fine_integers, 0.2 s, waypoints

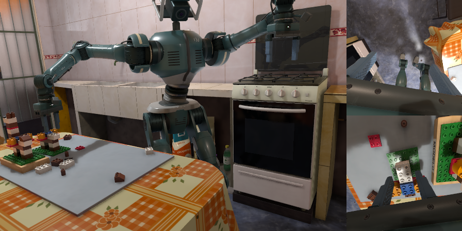R 25 -633 124, -1 0 -100, 64 -77 -1, 45. L 515 213 374, 0 0 -100, 0 -100 0, 110. Base. Camera 1267 -522 411, -91 35 -23, 37 93 -6
2495,-63256,12385,-29520,-10630,207,4530,51484,21300,37377,31407,-5,-4,11000,0,0,0

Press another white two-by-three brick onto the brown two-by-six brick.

3758,-63474,14619,-28785,-12397,86,4921,51491,21287,37348,31407,-4,-7,11000,1,2,0
